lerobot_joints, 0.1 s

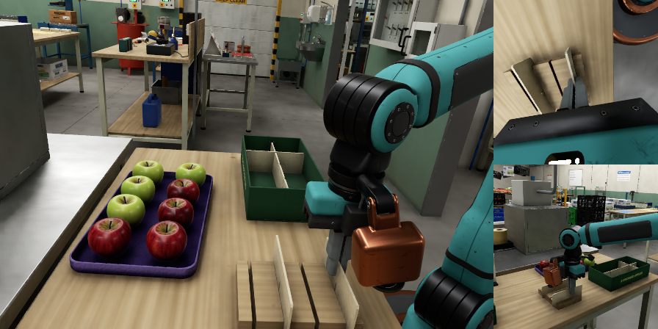R joints -33 -13 117 0 76 -60, 441 247 914, 0 0 -100, -100 -6 0, 2. Camera 591 675 1238, -2 -92 -39, -100 -1 8
{"j1.pos": -33.0, "j2.pos": -13.1, "j3.pos": 117.3, "j4.pos": -0.2, "j5.pos": 75.8, "j6.pos": -60.3, "grip.pos": 2}

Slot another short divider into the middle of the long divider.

{"j1.pos": -33.1, "j2.pos": -13.2, "j3.pos": 116.6, "j4.pos": -0.2, "j5.pos": 76.6, "j6.pos": -60.2, "grip.pos": 0}
